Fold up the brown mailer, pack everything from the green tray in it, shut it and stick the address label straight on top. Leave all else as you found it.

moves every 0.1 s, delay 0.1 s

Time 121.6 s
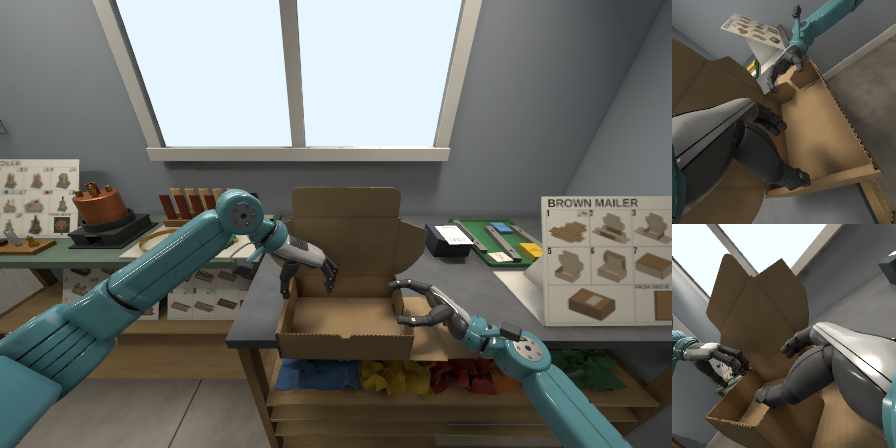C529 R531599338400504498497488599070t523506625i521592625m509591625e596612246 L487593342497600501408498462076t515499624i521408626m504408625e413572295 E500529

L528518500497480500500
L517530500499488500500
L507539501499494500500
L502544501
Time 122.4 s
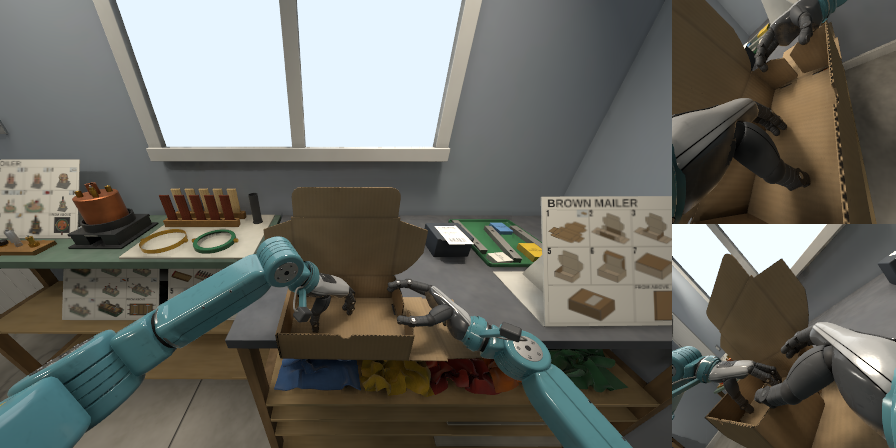C529 R531600339400504498498488599070t523506625i521592625m508592625e596612247 L496615342499600499418499443075t515499624i521409626m504409625e418583292 E500529

Lm500498501
Li500499500
Lm500497501
R499510501t492502500i500492500m496495500
R500498501t493514499i499484500m496491500 Lt499500500i500498500
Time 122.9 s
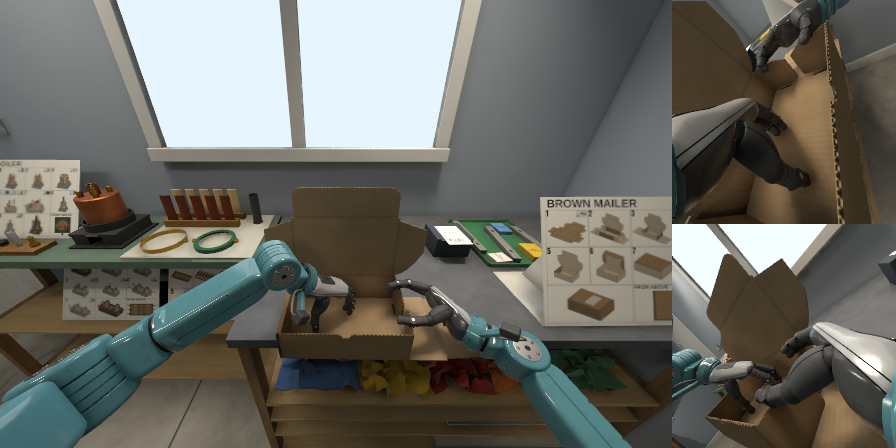C529 R531599339400504498497488599070t523506625i521592625m509592625e596612247 L496615342500600500418500443075t515499624i521409626m504409625e417584291 E500529

R502485501t495529496i499476498m496486499 Lm500496502
R509480499t499539490i499473495m497483497
R519482496t502535488i500474493m499481496 Lm500495502
R531491490499501500500t501524490i500479494m500482497 Lm500494502
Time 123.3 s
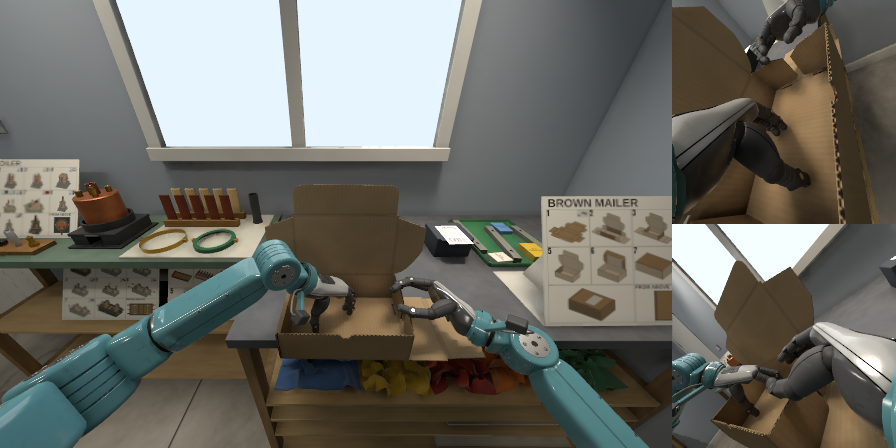C529 R534593337400504498497490599015t518539620i520563622m504575623e602609246 L496614342500600500418501443075t515499624i521409626m504410625e417583291 E500529

R494505504500500500500t497482507i501509504m500502503 L500501501500500500500i500497499
Rm500502503 Lt499499500m500493502
Rt498490505i500504502m500502502 L500502502i500499500
Rt501516494i499488496m500492498 Lt499499500i500501500m500500499
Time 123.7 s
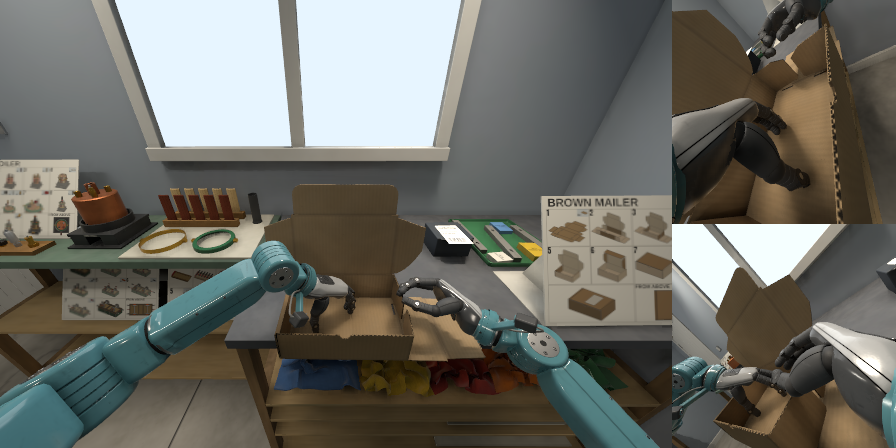C529 R533593337400504498497490599021t516531623i521565625m504569625e601609246 L496614341502600501418502443079t515499624i521406625m505405626e417584290 E500529

Rt504533485i499477492m500487496
R501500500t499490502i500507502m500501501 L499504500498500502500m500501499
R506496498 L498510499497500504500t500498500i500502500m500499499
R515494494i500511503 L498515498496500505500t501500500i500500501m500503500
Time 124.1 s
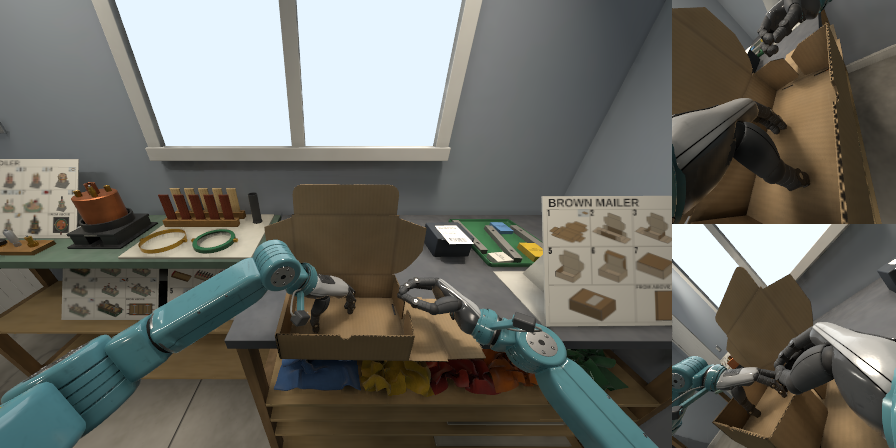C529 R534593337400504498497490599005t516541621i522559624m504562624e601609246 L496614342500600500418500443078t515499624i521408625m504404625e417583291 E500529

R528497489499501500500 L497516498t500501500m500504501
R538503483497503500500i500501500 L497516498t500501500m500505502
R542508474494506498500 Lm500506501
R540514467493509497500 Lm500507501
